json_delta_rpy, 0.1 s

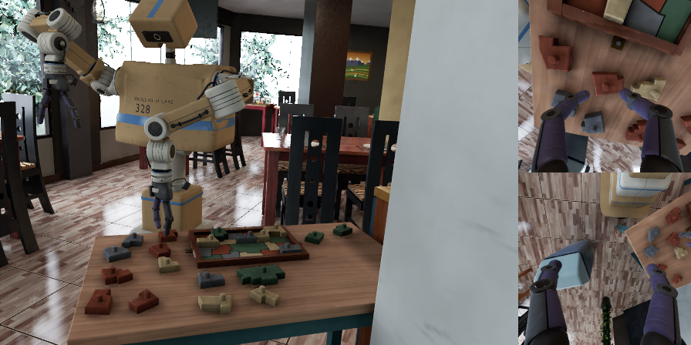R 359 -198 1089, 0 0 -100, 0 100 0, 126, tips 0 -74 146, 0 74 147. L 361 176 803, 0 1 -100, 59 80 0, 45, tips 0 31 146, 0 -31 147. Base. Camera 1349 796 1261, -92 -30 -23, -32 95 5

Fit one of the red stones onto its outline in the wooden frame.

{"left": {"position": {"x": 1.4, "y": -1.0, "z": -3.7}, "rotation": {"roll": -0.2, "pitch": -0.1, "yaw": -0.2}}}
